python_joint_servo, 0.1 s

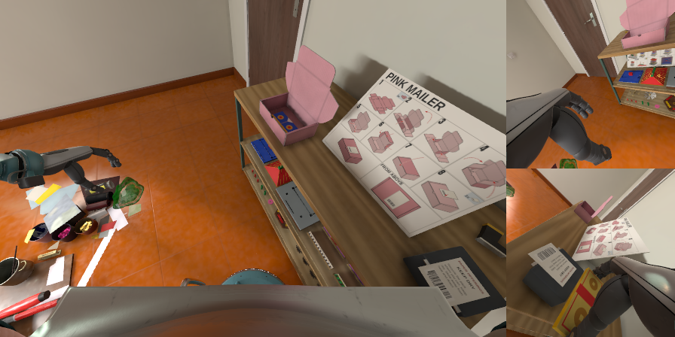R joints -44 19 89 123 92 -90 -50, 124 -544 912, 2 -9 -100, 98 18 0, 96, tips 16 -20 119, 21 111 122, 4 110 124. L joints -23 66 31 119 75 -58 13, 415 412 881, -2 -21 -98, -100 9 0, 68, tips 15 -5 124, 21 -89 125, 4 -89 125. Torso joints 257. Base. Head 0 56. Camera 158 0 1300, 56 0 -83, 0 -100 0
right.servo_j([-0.773, 0.327, 1.556, 2.144, 1.605, -1.564, -0.866])
right.gripper.move(0.096)
right.move_thumb(0.016, -0.020, 0.119)
right.move_index(0.021, 0.111, 0.122)
right.move_middle(0.004, 0.110, 0.124)
left.servo_j([-0.401, 1.147, 0.537, 2.072, 1.301, -1.004, 0.221])
left.gripper.move(0.068)
left.move_thumb(0.015, -0.005, 0.124)
left.move_index(0.021, -0.089, 0.125)
left.move_middle(0.004, -0.089, 0.125)
torso.move(0.257)
base.move(0.000, 0.000, 0.000)
head.move(0.001, 0.979)

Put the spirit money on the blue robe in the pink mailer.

right.servo_j([-0.773, 0.330, 1.554, 2.144, 1.602, -1.563, -0.862])
right.move_thumb(0.015, -0.007, 0.122)
right.move_index(0.020, 0.091, 0.128)
right.move_middle(0.004, 0.102, 0.125)
left.servo_j([-0.400, 1.148, 0.535, 2.072, 1.301, -1.003, 0.222])
left.move_index(0.021, -0.088, 0.125)
left.move_middle(0.004, -0.088, 0.125)
base.move(0.045, 0.034, -0.115)
head.move(0.002, 0.977)
